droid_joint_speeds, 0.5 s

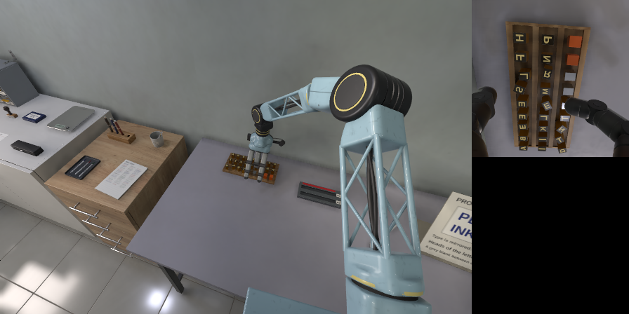R joints -5 56 28 83 -30 49 -134, 772 304 831, -1 0 -100, -100 5 1, 89, tips 0 -85 176, 30 124 157, 0 28 160, -30 124 157. Torso joints 493. Camera 18 224 1645, 67 17 -72, 25 -97 0

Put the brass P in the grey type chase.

[0.07, -0.05, -0.02, 0.09, -0.02, -0.06, -0.02, 0.59, 0.000, 0.032, 0.000, 0.000, 0.001, 0.001, 0.000, -0.009, 0.000, 0.000, 0.001, 0.001, 0.000]
